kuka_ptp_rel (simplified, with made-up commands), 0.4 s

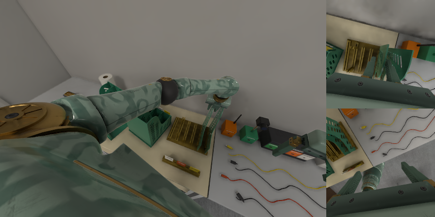R joints 92 53 -89 114 -125 111 -155, 407 -234 386, 0 0 -100, 0 -100 0, 110. L joints 75 0 -82 41 87 -89 83, 615 65 253, 24 7 -97, 23 -97 -1, 28. Torso joints 505. Base. Head 36 48. Camera 87 46 741, 54 39 -74, 59 -81 0

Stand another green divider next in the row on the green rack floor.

L: PTP_REL {A1 -0.09, A2 -0.33, A3 0.00, A4 -0.57, A5 -0.10, A6 0.17, A7 -0.29}
L: GRIP(0.2)
